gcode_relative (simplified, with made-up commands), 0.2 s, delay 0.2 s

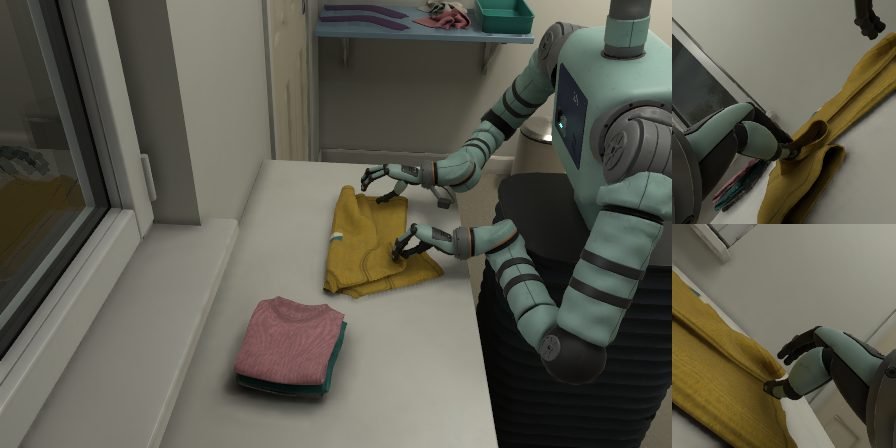R 454 -120 838, 70 0 -72, 72 0 70, 35, tips 12 15 104, 18 63 105, 3 64 105. L 399 88 829, 72 1 -69, -69 0 -72, 0, tips 12 -31 106, 16 -40 105, 5 -38 106. Base. Camera 450 1002 1542, 6 -81 -58, -100 -8 1

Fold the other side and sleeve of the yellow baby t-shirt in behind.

T2 G91 G1 X4.8 Y0.4 Z9.2 A0.0 B0.4 C0.0 S0.4
